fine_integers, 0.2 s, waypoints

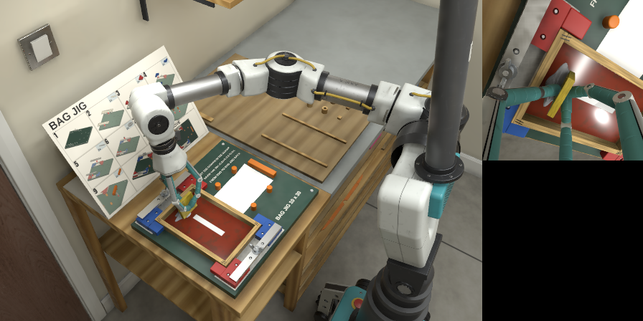R 567 167 50, -18 -1 -98, -98 8 18, 5, tips 0 -9 198, 4 8 198, -3 8 198. Base. Camera 56 705 1004, 36 -57 -73, -85 -53 -1
56696,16734,4970,20283,-21988,-1713,482,0,-901,19785,446,775,19811,-300,793,19782,0,0,0

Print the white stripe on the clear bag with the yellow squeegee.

56181,16760,6539,20488,-22223,-1265,1813,0,910,19086,-1526,-867,18763,1620,-964,18668,6,-6,1
